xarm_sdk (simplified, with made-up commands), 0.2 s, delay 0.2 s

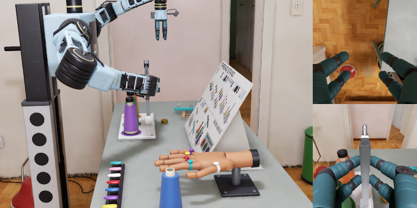R 323 -74 171, 1 97 -22, 100 -1 0, 7, tips 19 -11 130, 19 12 130, -19 12 131, -19 -11 131. L 408 420 310, 0 0 -100, 0 -100 0, 50, tips 19 33 131, 19 -33 131, -19 -33 131, -19 33 131. Base. Camera 307 -1563 510, 3 96 -27, 100 -4 -3
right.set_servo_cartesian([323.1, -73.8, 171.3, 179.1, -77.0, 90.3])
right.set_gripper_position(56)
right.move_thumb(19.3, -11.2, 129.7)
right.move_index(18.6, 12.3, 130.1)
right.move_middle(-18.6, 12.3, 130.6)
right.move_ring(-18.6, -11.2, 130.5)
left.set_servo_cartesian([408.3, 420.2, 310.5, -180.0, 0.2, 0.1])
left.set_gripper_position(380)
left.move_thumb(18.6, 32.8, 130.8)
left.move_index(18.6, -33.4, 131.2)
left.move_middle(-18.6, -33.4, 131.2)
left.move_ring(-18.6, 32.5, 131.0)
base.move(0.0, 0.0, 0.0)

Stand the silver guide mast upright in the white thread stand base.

right.set_servo_cartesian([322.7, -73.4, 167.4, 169.5, -76.7, 99.7])
right.set_gripper_position(0)
right.move_thumb(19.3, 8.1, 119.7)
right.move_index(17.6, -18.3, 110.5)
right.move_middle(-19.6, -19.6, 110.1)
right.move_ring(-19.6, 20.9, 109.7)
left.set_servo_cartesian([408.0, 420.3, 310.5, -180.0, 0.2, 0.1])
left.move_thumb(18.6, 33.0, 130.9)
left.move_ring(-18.6, 32.0, 131.3)
